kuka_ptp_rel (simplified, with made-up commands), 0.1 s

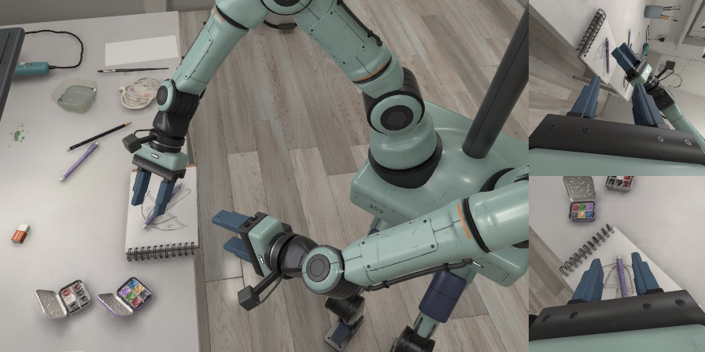R joints 53 14 5 109 66 30 62, 335 -480 72, 64 9 -76, 14 -99 0, 44. L joints -30 44 5 94 69 34 142, 331 -270 162, -4 -90 -43, -10 -43 90, 49. Torso joints 257. Camera 635 35 846, -50 -37 -78, -59 80 0

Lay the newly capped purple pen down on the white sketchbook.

R: PTP_REL {A1 0.05, A2 -2.34, A3 -0.82, A4 0.20, A5 -2.34, A6 1.81, A7 2.57}
R: GRIP(56.9)
